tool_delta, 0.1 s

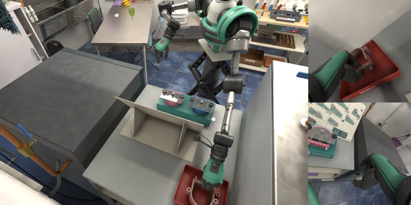R 39 642 980, 0 100 1, -76 0 -65, 29, tips 15 16 125, 15 77 126, 6 44 74, -10 40 66, -21 39 59. L 199 800 249, -8 98 -17, 40 18 90, 3, tips 16 -34 124, 16 -58 125, 7 -46 63, -10 -43 56, -22 -41 51. Base. Camera 834, -2 73 68, 100 2 0

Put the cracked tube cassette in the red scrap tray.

R500500500500500500501t500500500i500500500m500500500r500500500l500500500 L501501504500500500497t501487496i502513495m500501501r500500500l501501501 B500500500
